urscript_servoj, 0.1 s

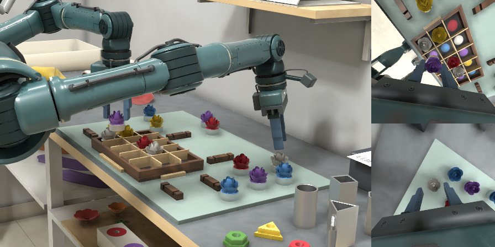R joints 103 13 -111 39 -79 84 -112, 663 -210 84, 14 -14 -98, -70 -72 0, 52. L joints 108 26 -93 109 107 -90 128, 382 54 113, 0 0 -100, 71 -70 0, 39. Torso joints 251. Base. Camera -196 -1237 514, 49 82 -29, 86 -51 2
servoj([1.7935, 0.2353, -1.9295, 0.6860, -1.3839, 1.4731, -1.9486]) # right
rq_move(134) # right
servoj([1.8887, 0.4565, -1.6151, 1.9001, 1.8688, -1.5747, 2.2326]) # left
rq_move(165) # left
set_torso([0.251])
set_base([0.000, 0.000, 0.0000])

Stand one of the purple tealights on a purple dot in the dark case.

servoj([1.7912, 0.2291, -1.9297, 0.6725, -1.3866, 1.4702, -1.9561]) # right
servoj([1.8859, 0.4543, -1.6130, 1.9030, 1.8676, -1.5699, 2.2380]) # left
rq_move(171) # left
